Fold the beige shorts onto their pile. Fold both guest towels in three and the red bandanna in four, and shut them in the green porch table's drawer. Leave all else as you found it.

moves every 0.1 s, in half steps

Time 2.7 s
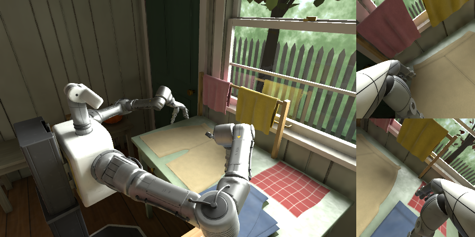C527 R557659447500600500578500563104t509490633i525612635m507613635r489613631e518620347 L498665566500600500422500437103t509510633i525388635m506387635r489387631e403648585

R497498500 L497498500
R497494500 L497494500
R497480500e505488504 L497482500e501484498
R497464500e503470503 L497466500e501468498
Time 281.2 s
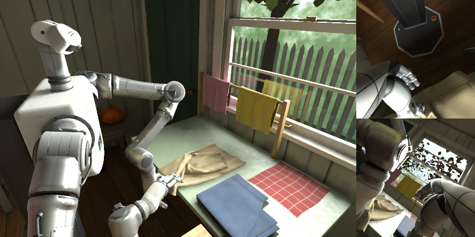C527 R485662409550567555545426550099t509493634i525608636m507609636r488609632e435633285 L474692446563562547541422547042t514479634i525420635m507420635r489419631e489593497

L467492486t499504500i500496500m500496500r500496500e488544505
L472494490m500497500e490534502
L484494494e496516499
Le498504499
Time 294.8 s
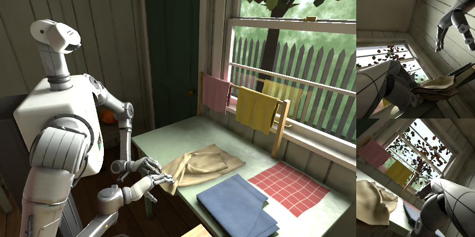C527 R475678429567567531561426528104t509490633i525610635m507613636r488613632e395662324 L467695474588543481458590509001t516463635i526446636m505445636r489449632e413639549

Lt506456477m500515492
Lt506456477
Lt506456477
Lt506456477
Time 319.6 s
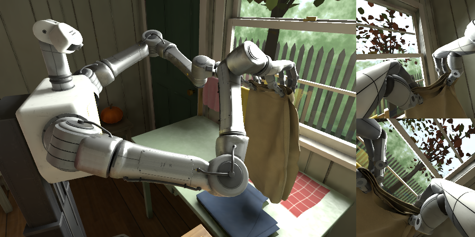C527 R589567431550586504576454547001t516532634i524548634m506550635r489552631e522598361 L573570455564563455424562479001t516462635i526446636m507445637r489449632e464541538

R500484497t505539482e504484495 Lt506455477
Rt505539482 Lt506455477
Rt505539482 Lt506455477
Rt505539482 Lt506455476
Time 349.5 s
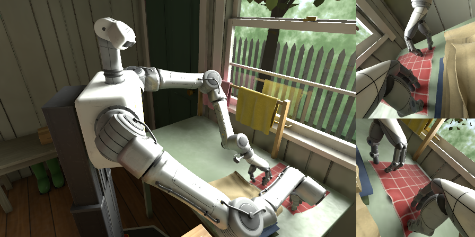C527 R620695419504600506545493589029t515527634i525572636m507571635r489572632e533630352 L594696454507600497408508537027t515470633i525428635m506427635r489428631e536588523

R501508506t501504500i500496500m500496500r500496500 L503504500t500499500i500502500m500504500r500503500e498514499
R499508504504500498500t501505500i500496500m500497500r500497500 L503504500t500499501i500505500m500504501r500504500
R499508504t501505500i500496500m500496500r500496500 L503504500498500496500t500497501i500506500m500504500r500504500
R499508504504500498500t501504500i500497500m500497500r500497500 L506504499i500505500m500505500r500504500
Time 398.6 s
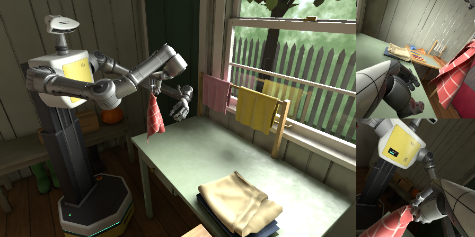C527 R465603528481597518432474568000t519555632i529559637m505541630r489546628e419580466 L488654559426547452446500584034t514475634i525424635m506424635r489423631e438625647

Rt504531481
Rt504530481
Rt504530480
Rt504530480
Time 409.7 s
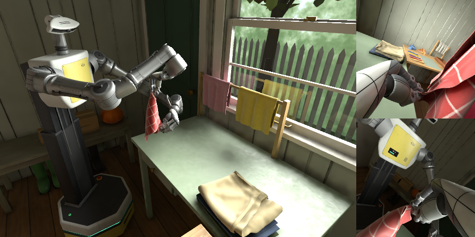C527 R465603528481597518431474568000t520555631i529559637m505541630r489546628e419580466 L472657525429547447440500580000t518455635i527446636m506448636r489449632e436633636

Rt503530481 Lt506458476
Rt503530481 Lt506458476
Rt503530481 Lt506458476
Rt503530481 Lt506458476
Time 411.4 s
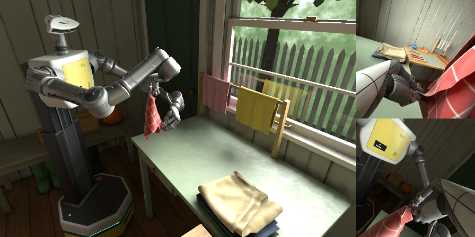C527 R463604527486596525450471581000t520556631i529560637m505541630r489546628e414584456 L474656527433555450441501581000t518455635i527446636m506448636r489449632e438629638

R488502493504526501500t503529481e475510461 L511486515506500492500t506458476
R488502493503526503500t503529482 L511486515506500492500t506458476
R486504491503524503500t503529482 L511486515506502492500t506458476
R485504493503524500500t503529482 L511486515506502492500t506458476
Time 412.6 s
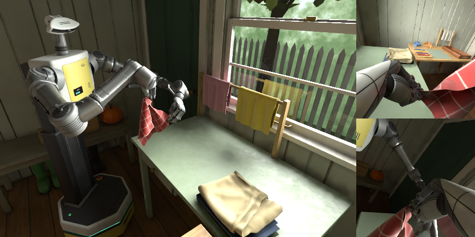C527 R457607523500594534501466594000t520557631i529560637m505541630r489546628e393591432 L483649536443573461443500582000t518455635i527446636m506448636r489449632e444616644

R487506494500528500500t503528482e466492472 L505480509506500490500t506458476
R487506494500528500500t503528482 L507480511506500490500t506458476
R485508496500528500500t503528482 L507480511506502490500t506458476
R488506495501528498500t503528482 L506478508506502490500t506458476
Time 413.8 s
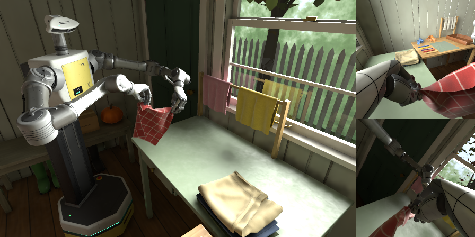C527 R451613519520594527556466575000t520557630i529560637m505541630r489546628e373590419 L489637542460588474445500584000t518455635i527446636m506448635r489449632e448600649

R488508498500528500500t503528482 L501480506506502490500t506458476e510456503
R490508499500528500500t503528482 L502478507506500490500t506458476e509450505
R492508501500526500500t503528482 L501478506505500491500t506458476e509448502
R493508499499524502500t503528482 L501480506502500491500t506458476e506448505
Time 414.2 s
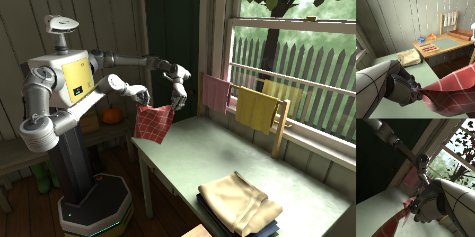C527 R449615518525594523570466563000t520557630i529560637m505541630r489546628e371598420 L490633543466591477446501584000t518455635i527446636m506448635r489449632e450589651

R494508501499524502500t503528482 L499480504501500493500t506458476e505454504
R494508501499524502500t503528482 L499478504501498493500t506458476e506456499
R493508502499524502500t503528482 L497478503504498493500t506458476e503454500
R494508501497524503500t503527482 L497478503502500491500t506458476e504454498
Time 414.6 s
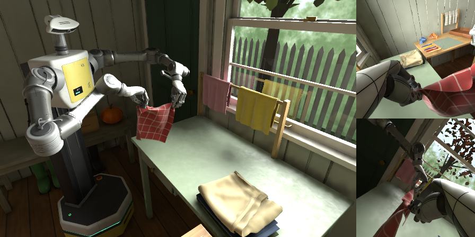C527 R449617518527595518581468549000t520557630i529560637m505541630r489546628e373604422 L490629544472593478445503583000t518455635i527446636m506448635r489449632e450578652

R493510499497524503500t503527482 L497476503502500491500t506458476e501456498
R494510501497524503500t503528482 L497478503502500491500t506458476e500456497
R495508503497522500500t503527482e523544532 L497478503502500491500t506458476e500460497
R496508505497522500500t503527482e523626582 L499478504504498493500t506458476e498462496
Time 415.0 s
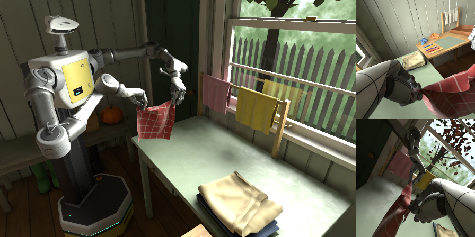C527 R448619517528595512589469534000t520557630i529560637m505541630r489546628e376611427 L490625545478595480445505583000t518455635i527446636m506448635r489449632e450568653

R494508501497524503500t503527482e519662620 L497478503502498494500t506458476e499460494
R493512499499526504500t503527482e518622606 L496482505501500493500t506458476e497462495
R494508501497526503500t503527482e520554564 L497480503502500491500t506458476e498462493
R494508501496524502500t503527482e522518536 L497480500502500491500t506458476e496464492
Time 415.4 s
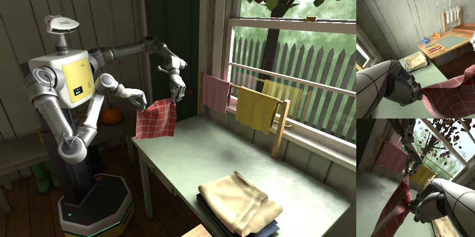C527 R447621517528596508594471519000t520557630i529560637m505541630r489546628e380636447 L491622546482597481445506583000t518454635i527446636m506448635r489449632e449558653

R496506499496524502500t503527482e524506528 L496482499502500491500t506458476e498464490
R497506500497524503500t503527482 L497486500502498491500t506458476e497466487
R496504502497524503500t503527482 L497488500504498493500t506458476e496466489
R496502502497522503500t503527482 L496490502504500493500t506458476e497472487
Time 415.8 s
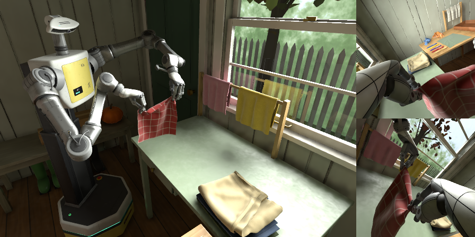C527 R447623517527596501596473500000t520557630i529559637m505541630r489546628e384637452 L491619546489598483444508583000t518454635i527446636m506448635r489449632e448550651

Rt503527482 L496492502t506458476e498486496
R497500500497504500500t503527482 Lt506458476e501498496
R497500500t503527482 Lt506458476
Rt503527482 Lt506458476
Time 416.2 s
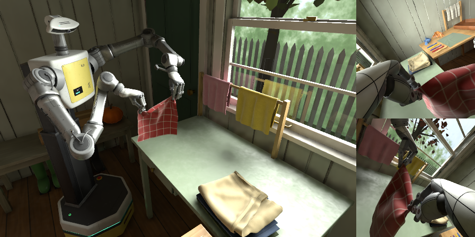C527 R447623517526597499596474497000t520557630i529559637m505541630r489546628e386637455 L491618546490598483445509583000t518454635i527446636m506448635r489449632e447547651

Rt503527482 Lt506458476
Rt503527482 Lt506458476
Rt503527482 L497498500t506458476
Rt503527482 Lt506458476
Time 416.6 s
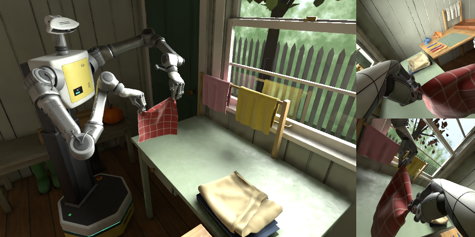C527 R447623517526597499596474497000t520557630i529559637m505541630r489546628e386637455 L491618546490598483445509583000t518454635i527446636m506448635r489449632e447547651

Rt503527482 Lt506458476
Rt503527482 Lt506458476
Rt503527482 Lt506458476
Rt503527482 Lt506458476
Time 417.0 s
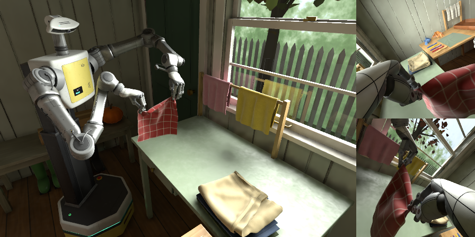C527 R447623517526597499596474497000t520557630i529559637m505541630r489546628e386637455 L491618546490598483445509583000t518454635i527446636m506448635r489449632e447547651

Rt503527482 Lt506458476
R498500499t503527482 L498500499t506458476
R500506497t503527482 L500504497500500497500t506458476
R501512496500502500500t503527482 L501510496t506458476
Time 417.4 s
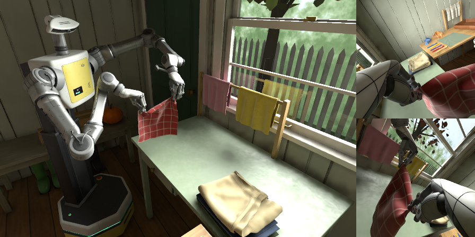C527 R447624517526597499597474497000t520557630i529559637m505541630r489546628e386637454 L491619546491598483445509583000t518454635i527446636m506448635r489449632e447547651

R502518491t503527482 L502514494503500497500t506459476
R502522491500502500500t503527482 L504518493t506459476e508498478
R505526491500502500500t503527482 L505520488503500497500t506458476
R506528490500504500500t503527482 L506522490t506458476
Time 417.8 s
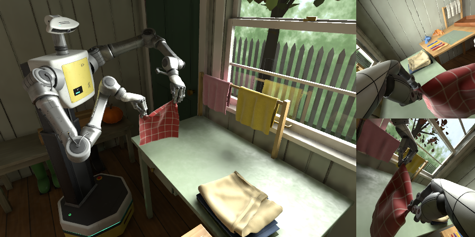C527 R449629515526597498597474495000t520557630i529559637m505541630r489546628e382639453 L493623544492599485445509583000t518454635i527446636m506448635r489449632e448547647

R505530491t503527482 L506524492501500496500t506458476e509506476
R504530493501502498500t503527482 L506524492501500496500t506459476e507496472
R503530490t503527482 L505522491501500496500t506459476
R502528491500502500500t503527482 L504524493503500497500t506459476
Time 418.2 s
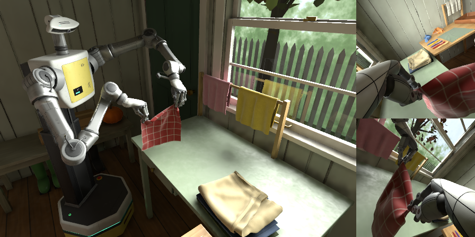C527 R450636513526597498596474493000t520557630i529559637m505541630r489546628e377642452 L495629542494599486445509583000t518454635i527446636m506448635r489449632e450547643

R502528494t503527482 L504524495503498497500t506459476
R503526497500502500500t503527482 L503522497t506459476e505504481
R496522502t503527482 L495518503498500496500t506459476e502504494
R489518509t503527482 L490516512497500495500t506459476e501510508
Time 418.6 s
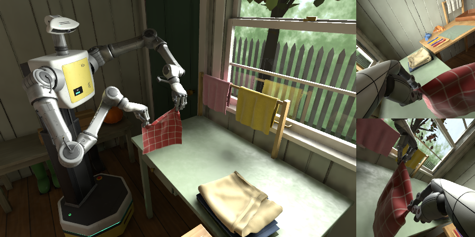C527 R450642513525597498596475492000t520557630i529559637m505541630r489546628e373645451 L495634542497599486445510583000t518454635i527446636m506448635r489449632e451547640

R486516517t503527482 L487516518495500496500t506459476e498508514
R485516521t503527482 L483518520495500496500t506459476
R484518523t503527482 L484518523495498496500t506459476
R484518523t503527482 L482518524495498496500t506459476
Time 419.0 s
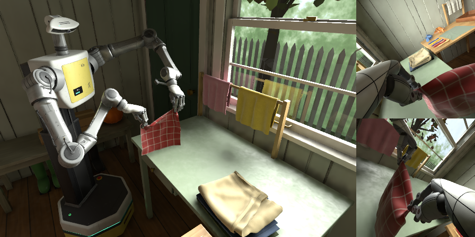C527 R447646517526597498596474492000t520557630i529559637m505541630r489546628e371648454 L492638547499598482445515582000t518454635i527446636m506448635r489449632e450548644

R484518523t503527482 L482518524494500498500t506459476
R485518521t503527482 L482518522494500498500t506459476
R484518523t503527482 L484518523495500496500t506459476
R484520523t503527482 L481520523497500497500t506459476
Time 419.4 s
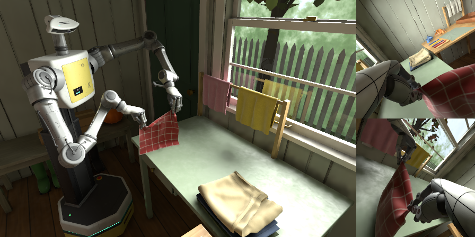C527 R444650522526597498596474492000t520557630i529559637m505541630r489546628e370651458 L489643552502598478445519581000t518454635i527446636m506448635r489449632e448551650

R482522522t503527482 L484520523497500497500t506459476
R482520522t503527482e492508509 L482520522497500497500t506459476
R484520523t503527482 L481520523497500497500t506459476
R484522523t503527482 L482522524497500497500t506459476
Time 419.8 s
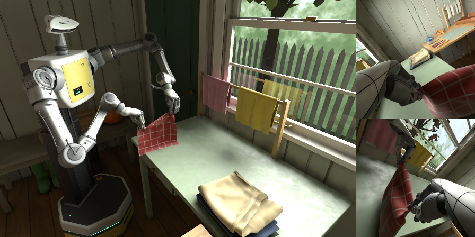C527 R441655527526597498596474492000t520557630i529559637m505541630r489546628e368654461 L486647557504597476445522581000t518454635i527446636m506448635r489449632e447555656

R484522523t503527482 L481522523496500499500t506459476e489540538
R482522524t503527482 L481520523496498499500t506459476e489540535
R481520523t503527482 L481522523497498497500t506459476
R482522522t503527482 L482522522495500496500t506458476
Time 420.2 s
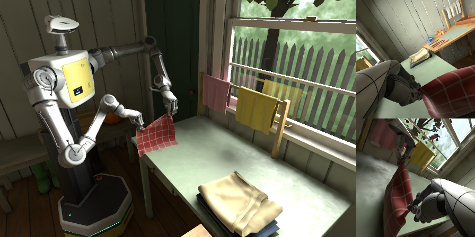C527 R438660532526597498596474492000t520557630i529559637m505541630r489546628e366657464 L483652562505596473445525580000t518454635i527446636m506448635r489449632e445561663

R482524522t503527482 L482522522t506458476
R482524524t503527482 L482524524498500499500t506459476
R481524526t503527482 L481526526498500499500t506459476
R480526525t503527482e488508514 L480526525497500497500t506458476
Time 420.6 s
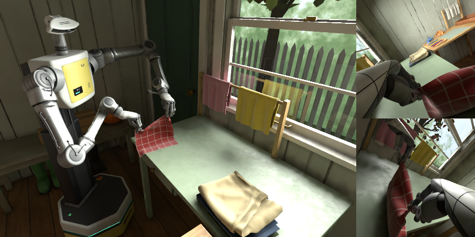C527 R434666538526597498596474492000t520557630i529559637m505541630r489546628e363660468 L479658567506596472445527579000t518454635i527446636m506448635r489449632e441569670

R481528526t503527482e490508512 L478526526t506458476
R481528526t503527482 L480526525498500499500t506459476
R481526523t503527482 L482526524t506459476
R482524522t503527482 L482524524497500500500t506459476
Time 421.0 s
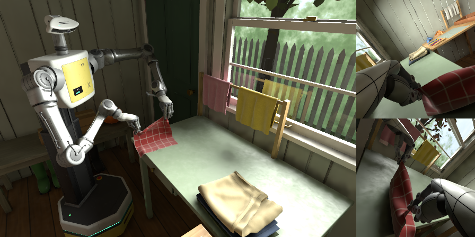C527 R431671543526597498596474492000t520557630i529559637m505541630r489546628e360663472 L476663572507595471445528579000t518454635i527446636m506448635r489449632e437576676

R483522520t503527482 L481522520497500497500t506458476
R485520518t503527482 L485520518t506458476
R487518515t503527482 L487516513498500499500t506459476
R488514511t503527482 L488514511497500500500t506459476
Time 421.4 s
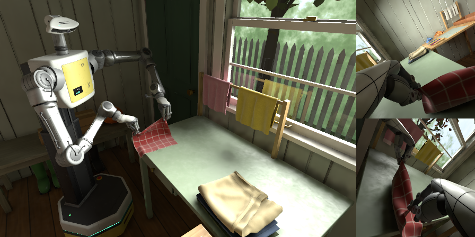C527 R428676547526597498596474492000t520557630i529559637m505541630r489546628e357665475 L473669577508595469446531578000t518454635i527446636m506448635r489449632e432584682

R493506505t503527482 Lt506459476
Rt503527482 Lt506458476i491525487
Rt503527482 Lt506458476
Rt503527482 L497498497t506459476
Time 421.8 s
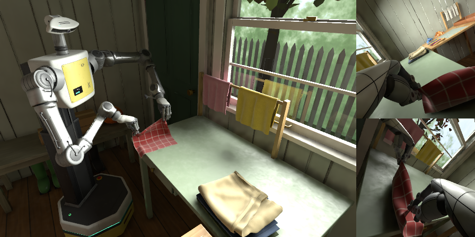C527 R428677548526597498596474492000t520557630i529559637m505541630r489546628e357665475 L472669577508594468446531578000t518454635i527446636m506448635r489449632e430586683

Rt503527482 Lt506459476
Rt503527482 Lt506459476
R498498499500502500500t503527482 L498498493504502501500t506459476
R499500494500506500500t503527482 L503500487509504505500t506459476
R503500490500506500500t503527482 L507502482512504507500t506459476
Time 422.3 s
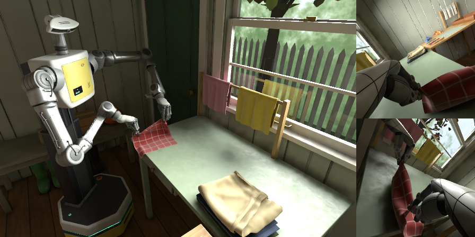C527 R428677547525597497596474490000t520557630i529559637m505541630r489546628e357665476 L473670576506595471446528580000t518454635i527446636m506448635r489449632e433583680

R505500488500506500500t503527482e505496497 L509504479512504507500t506459476
R503500487501506498500t503527482e505496497 L511504478513506506500t506459476
R503502487501506498500t503527482 L511506478515506507500t506459476
R506502487500506500500t503527482 L511506475515506507500t506459477
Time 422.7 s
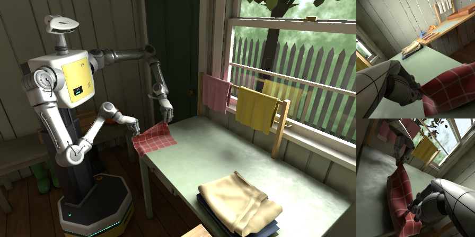C527 R429677545526597497596474486000t520557630i529559637m505541630r489546628e357665475 L475671573500598478448519583000t518454634i527446636m506448635r489449632e441576670

R507500485500508500500t503527482 L513504475513504506500t506459477
R506500484500508500500t503527482 L512506473513504506500t506459477
R504502485498506499500t503527482 L512506473513506506500t506459476
R504504485498506499500t503527482 L511508475515506507500t506459476
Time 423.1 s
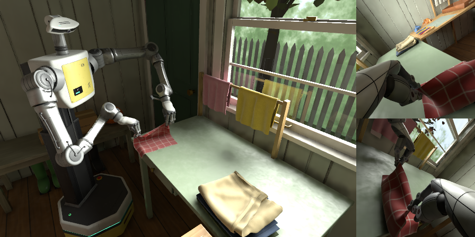C527 R431678542525597495595474481000t520557630i529559637m505541630r489546628e356665475 L478673567494599489451506587000t518454634i527446636m506448635r489449632e448571658

R504504485500506500500t503527482 L509510476515504507500t506459476
R504506485500506500500t503527482 L509512476515504507500t506459476
R503508487500506497500t503527482 L508514478515504507500t506459476
R503508487500508497500t503527482 L508514478516504506500t506459476
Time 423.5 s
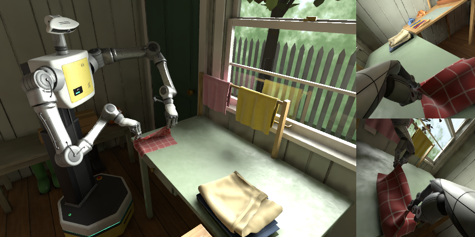C527 R433679539526596494594473477000t520557630i529559637m505541630r489546628e355665475 L480677563487599500454494588000t518454634i527445636m506448636r489449632e452569646

R504508485500508500500t503527482 L508514475516504506500t506459476
R504510485500506500500t503527482 L508516475515504507500t506459476
R504510485498506499500t503527482 L508516478515506507500t506459476
R503510487500506497500t503527482 L508516478516506506500t506459476e510516448
